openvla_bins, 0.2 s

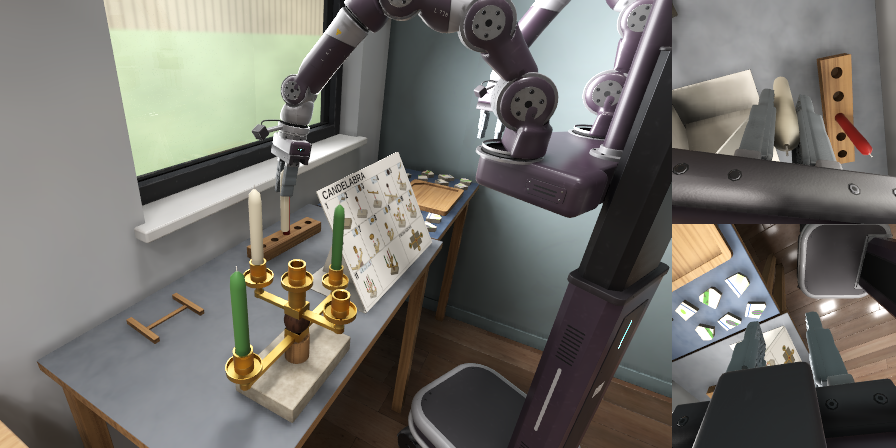R 462 -266 1178, -4 90 44, 70 34 -62, 40. L -122 -83 922, -20 91 36, -54 -41 74, 20. Base. Camera 582, 5 -90 -44

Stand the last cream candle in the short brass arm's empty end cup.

128 128 128 128 128 128 109 141 131 93 128 121 125 0 128 128 128
